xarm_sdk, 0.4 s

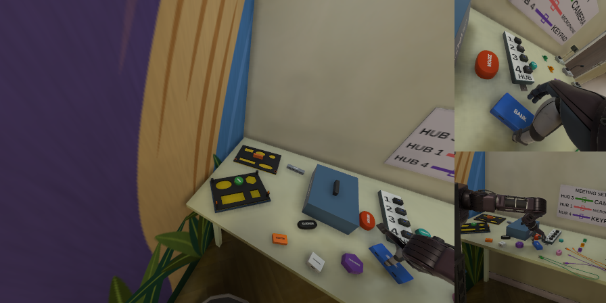R 416 -454 827, -1 0 -100, 50 -87 0, 61, tips 13 2 104, 20 76 105, 6 77 105, -8 34 55, -18 33 50. Base. Camera 131 20 1395, 73 21 -65, 28 -96 0
arm.set_servo_cartesian([416.0, -453.5, 826.8, -179.8, 0.2, 30.0])
arm.set_gripper_position(647)
arm.move_thumb(12.9, 2.2, 104.5)
arm.move_index(20.0, 75.9, 105.3)
arm.move_middle(5.6, 76.5, 105.0)
arm.move_ring(-8.5, 34.0, 55.3)
arm.move_little(-18.3, 33.0, 49.6)
base.move(0.0, 0.0, 0.0)

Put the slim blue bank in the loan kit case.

arm.set_servo_cartesian([417.5, -452.0, 804.7, -179.9, -0.3, 30.0])
arm.set_gripper_position(397)
arm.move_thumb(13.0, 14.8, 104.5)
arm.move_index(20.0, 63.2, 105.3)
arm.move_middle(5.6, 63.9, 105.0)
arm.move_ring(-8.5, 33.6, 55.0)
arm.move_little(-17.9, 33.0, 49.1)
base.move(0.0, -0.2, 0.0)
